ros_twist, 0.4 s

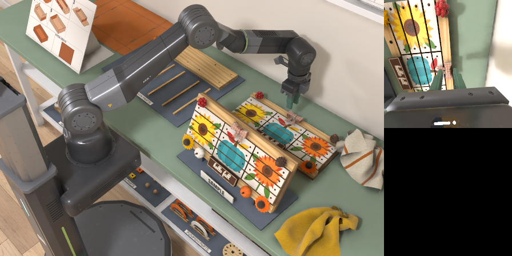R 684 -377 95, 1 -1 -100, 100 -3 1, 26. Base. Camera -407 -930 1229, 49 48 -73, 68 -73 -2

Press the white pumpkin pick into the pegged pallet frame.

twist: {linear: {x: 0.021, y: 0.219, z: 0.020}, angular: {x: 0.00, y: 0.00, z: 0.00}}
gripper: {position: 0.051}
cmd_vel: {linear: {x: 0.000, y: 0.000}, angular: {z: 0.000}}
